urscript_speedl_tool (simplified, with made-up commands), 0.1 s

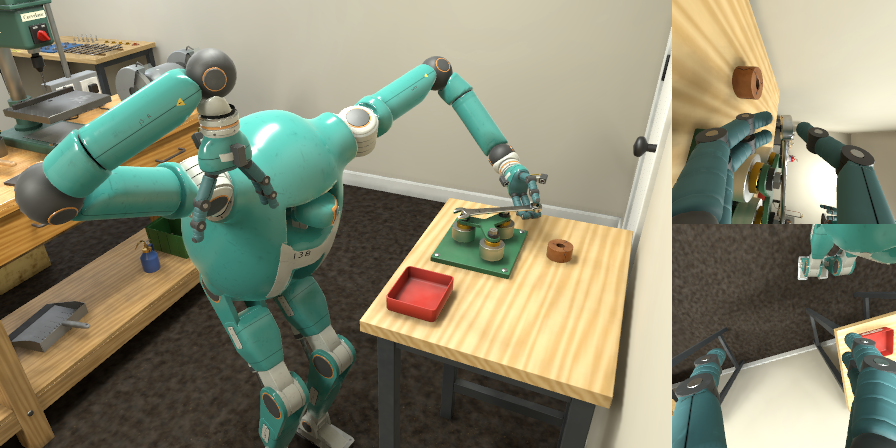R -191 430 789, 0 100 0, 68 0 73, 126, tips 0 -75 146, 12 74 147, -12 74 147. L 450 650 1166, 8 14 -99, 0 -99 -14, 26, tips 0 22 146, 12 -21 146, -12 -21 147. Base. Camera 1591, -3 50 87, 100 5 0

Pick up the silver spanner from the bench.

right: speedl(in_tool([0.000, 0.000, 0.000, 0.00, 0.00, 0.00]), a=5)
right: rq_move(0)
right: set_thumb([0.000, 0.000, 0.000])
right: set_index([0.000, 0.000, 0.000])
right: set_middle([0.000, 0.000, 0.000])
left: speedl(in_tool([0.000, 0.000, 0.000, 0.00, 0.00, 0.00]), a=5)
left: rq_move(214)
left: set_thumb([0.000, -0.049, -0.001])
left: set_index([0.000, 0.043, -0.001])
left: set_middle([0.000, 0.051, 0.003])
set_base([0.000, 0.000, 0.00])
